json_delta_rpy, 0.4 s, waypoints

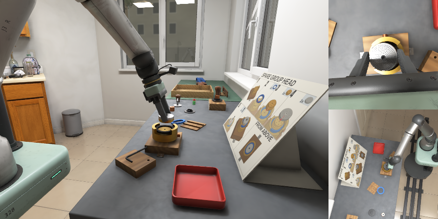R 430 351 118, 37 0 -93, -1 -100 0, 57. Base. Camera 541 -276 326, -18 94 -28, 98 19 0

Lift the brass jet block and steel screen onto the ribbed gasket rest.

{"arm": {"position": {"x": 60.9, "y": 130.6, "z": -1.8}, "rotation": {"roll": 0.1, "pitch": 1.0, "yaw": 19.1}, "grip": 0.43}, "base": {"forward": -0.1, "left": 0.0, "turn_left": 0.0}}
